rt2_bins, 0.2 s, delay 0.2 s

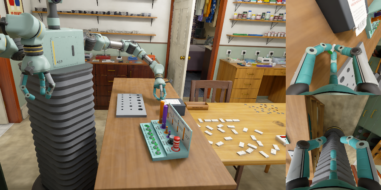R 391 -321 303, 1 0 -100, -95 -32 -1, 43, tips 0 -29 147, 26 15 147, -25 15 146. L 480 482 48, 45 -50 -74, 47 -57 67, 11, tips 0 12 145, 13 -6 146, -13 -6 145. Base. Camera 1080 -676 592, -51 78 -37, 83 56 4

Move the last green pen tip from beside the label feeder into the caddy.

0 128 128 128 128 128 128 178 128 128 128 128 128 128 128 128 128 120 130 129 150 145 126 255 128 128 128 128 128 128 128 128 128 128 128 128
